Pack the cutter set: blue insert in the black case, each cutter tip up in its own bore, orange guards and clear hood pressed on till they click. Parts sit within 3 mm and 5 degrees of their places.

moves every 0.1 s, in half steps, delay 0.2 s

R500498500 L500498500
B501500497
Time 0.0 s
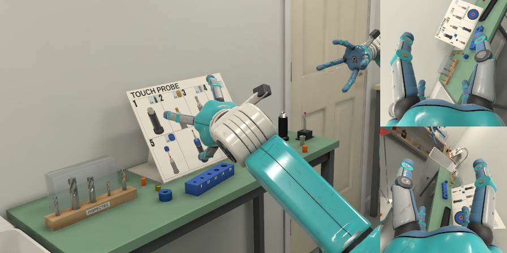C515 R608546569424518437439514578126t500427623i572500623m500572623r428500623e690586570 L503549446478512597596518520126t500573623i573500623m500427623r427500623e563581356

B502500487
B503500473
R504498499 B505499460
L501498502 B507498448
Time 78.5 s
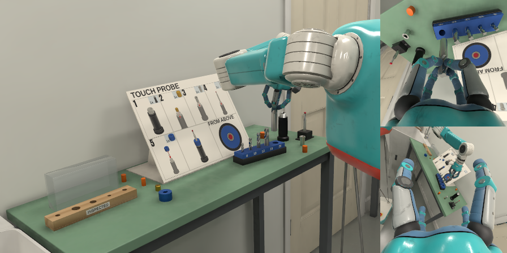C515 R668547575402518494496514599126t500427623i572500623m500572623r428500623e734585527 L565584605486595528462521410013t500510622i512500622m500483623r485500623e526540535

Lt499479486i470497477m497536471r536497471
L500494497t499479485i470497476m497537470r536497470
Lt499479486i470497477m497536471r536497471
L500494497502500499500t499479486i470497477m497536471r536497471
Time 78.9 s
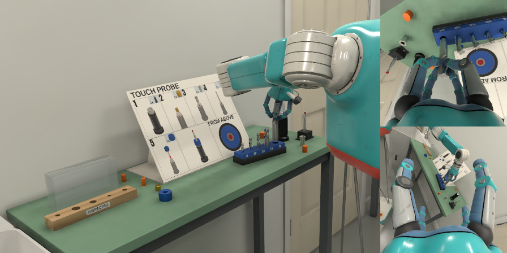C515 R668546575402518494496515599126t500427623i572500623m500572623r428500623e734585527 L565591605486595529461521410014t500510622i512500622m500483623r485500623e527543534

L501498494503500498500t499479486i471497477m497536471r536497471
L501502492504500499500t499480486i471497477m497536471r536497471
L499504493t499480486i471497477m497536471r536497471
L500502497t499480486i471497477m497537470r536497470
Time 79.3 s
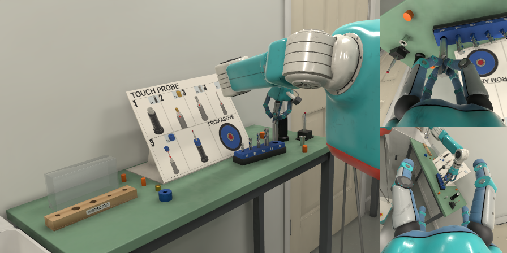C515 R668547575402518494496515599126t500427623i572500623m500572623r428500623e734585527 L566591605487595530461523411014t500510622i512500622m500483623r485500623e526544534

L498502501t499480486i471497477m497537470r536497470
L498500501t499480486i471497477m497536470r536497470
L500500500t499480486i471497477m497536471r536497471
L502502496t499480486i471497477m497536470r536497471
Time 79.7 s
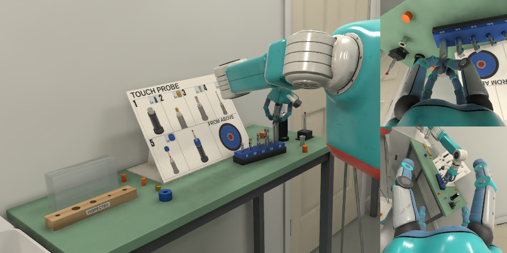C515 R668547575402518494496515599126t500427623i572500623m500572623r428500623e734585527 L565593605487594531461523411014t500510622i512500622m500484623r485500623e526545533

Lt499480486i471497477m497536470r536497470
Lt499480486i471497477m497536470r536497470
Lt499480486i471497477m497536471r536497470
Lt499480486i471497477m497536471r536497470
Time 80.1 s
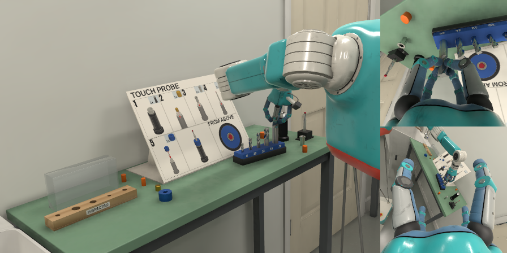C515 R668547575402518494496515599126t500427623i572500623m500572623r428500623e734585527 L565594605487594531461523411014t500510622i512500622m500484623r485500623e526545533

L500496497t499480486i471497478m497536471r536497471
L500502497t499480486i471497478m497536471r536497471
L500510497t499480487i471497478m496536471r536497471
L500518497t499480486i471497478m496536471r536497470
L500522497t499480486i471497478m496536471r536497470
L500518497t499480487i471496478m496536471r536497471
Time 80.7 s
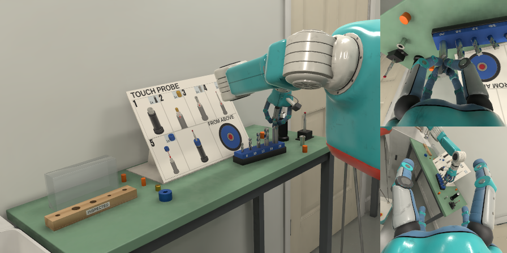C515 R668546575402518494496515599126t500427623i572500623m500572623r428500623e734585527 L565596605487594531461523411014t500510622i512500622m500484623r485500623e526546533

L499510498t499480487i471496478m496536471r536497471
Lt499480486i471496478m496536470r536497470
L500496497t499480486i472496478m496536470r536497470
Lt499480486i472496478m496536470r536497470
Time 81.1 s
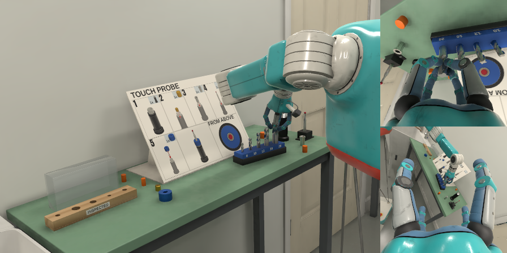C515 R668547575402518494496515599126t500427623i572500623m500572623r428500623e734585527 L565601605487594531461523411014t500510622i512500622m500484623r485500623e527549532

Lt499480486i472496478m496536471r536497470
L500498497t499485491i478498485m498529480r529498480
Lt500495497i492499496m499511495r511499495
Lt500501500i501500500m500499500r499500500
Lt500502500i502500500m500498500r498500500
Lt500503500i503500500m500497500r497500500
Lt500504500i504500500m500497500r497500500
Lt500513500i512500500m500489499r489500499
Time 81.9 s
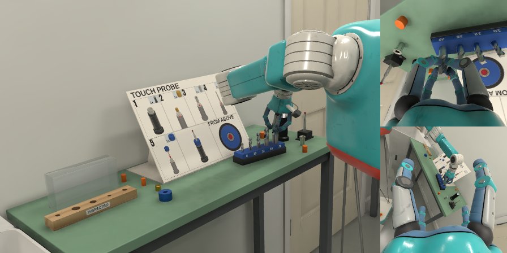C515 R668546575402518494496514599126t500427623i572500623m500572623r428500623e734585527 L565601605487594531461524411018t500512622i513500623m500481623r483500623e527549532

Lr491500500
L500496500t500509501i509500501m500493500r494500500
Lm500500501
hold
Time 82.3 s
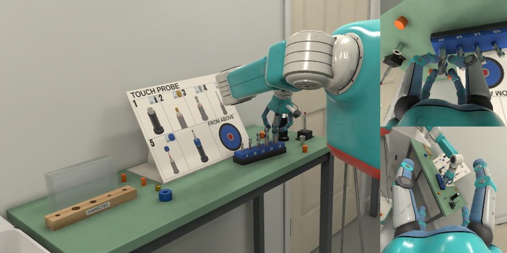C515 R668546575402518494496514599126t500427623i572500623m500572623r428500623e734585527 L565601605487594531461523411035t500522622i522500622m500474623r476500623e527549532

Lt500501500i501500500m500502500
hold
L500494497
L500488497
L499478498
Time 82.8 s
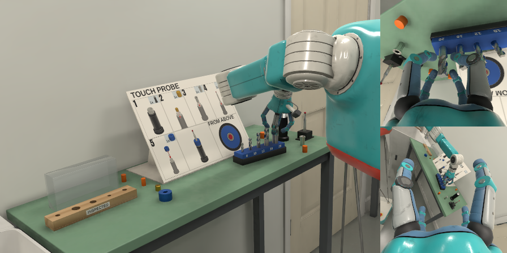C515 R668546575402518494496514599126t500427623i572500623m500572623r428500623e734585527 L565601605487594531461523411040t500526623i526500623m500473623r474500623e527549532

L496468495
L487464480502498499500
L471464464
L449468446500496497500
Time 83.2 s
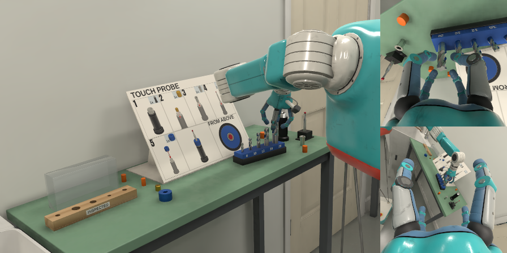C515 R668547575402518494496515599126t500427623i572500623m500572623r428500623e734585527 L564596604487594531461524411040t500527623i526500623m500473623r474500623e526547532

L435470431500494497500
L425472425500492497500
L420476426499492496500e416486434
L419482427499492496500
